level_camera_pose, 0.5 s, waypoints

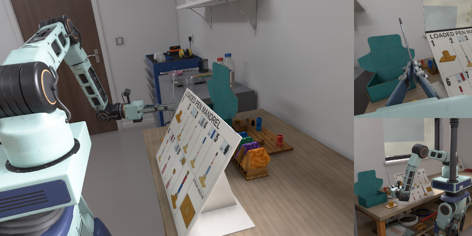R -55 327 902, 100 -3 -7, -8 -13 -99, 4. Base. Camera 501, -4 39 92, 100 9 0
R486582476600497493492487401004 B500500500

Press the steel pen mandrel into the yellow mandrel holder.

R478591473597488479478499402000
